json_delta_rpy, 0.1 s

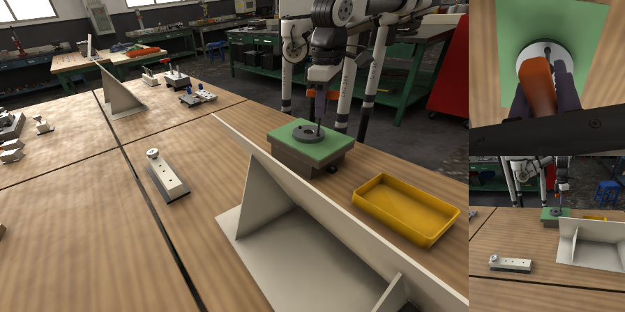R 529 285 168, 1 1 -100, 97 23 1, 17. Base. Camera 1045 574 429, -49 -66 -56, -75 65 -11

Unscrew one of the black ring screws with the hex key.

{"arm": {"position": {"x": -0.5, "y": -0.4, "z": 0.0}, "rotation": {"roll": 0.0, "pitch": -0.1, "yaw": 12.1}, "grip": 0.00}}
